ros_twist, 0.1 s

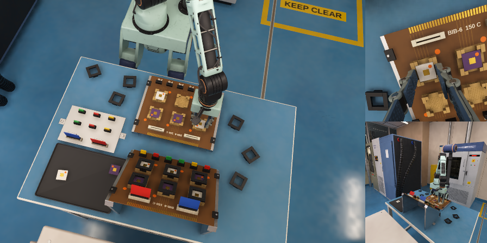R 391 292 909, 1 1 -100, -1 -100 -1, 39. Base. Camera 853 250 1918, -40 -2 -91, -22 97 7

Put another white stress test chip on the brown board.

twist: {linear: {x: 0.000, y: 0.000, z: 0.000}, angular: {x: 0.00, y: 0.00, z: 0.00}}
gripper: {position: 0.049}
cmd_vel: {linear: {x: 0.000, y: 0.000}, angular: {z: 0.00}}
